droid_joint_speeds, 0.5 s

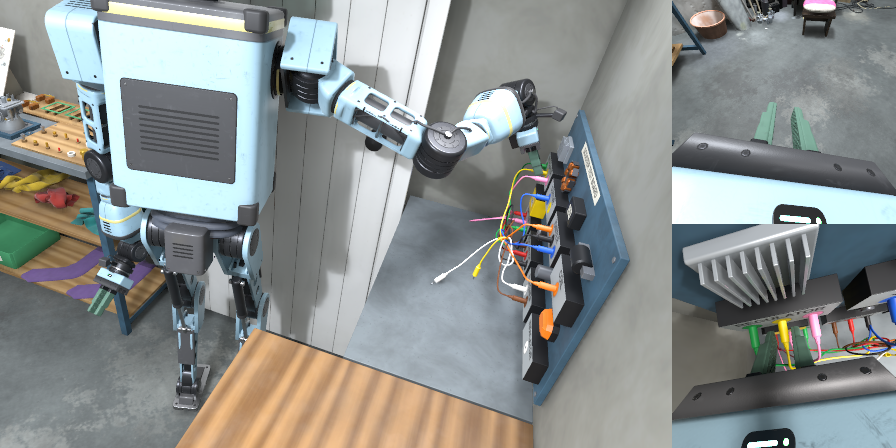R joints -45 60 76 85 41 -92 63, 102 -859 1064, -12 -53 -84, -98 21 1, 21. L joints 17 12 -117 24 93 -58 -2, -120 326 504, -80 26 -55, 42 89 -19, 22. Torso joints 513. Base. Camera -1047 -377 1598, 82 2 -58, 10 -99 11

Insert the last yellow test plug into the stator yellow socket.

[-0.01, -0.05, 0.08, 0.20, 0.00, -0.17, 0.04, 0.81, 0.00, 0.00, 0.00, 0.00, 0.00, 0.00, 0.00, 0.80, 0.000, 0.000, 0.001, 0.001]
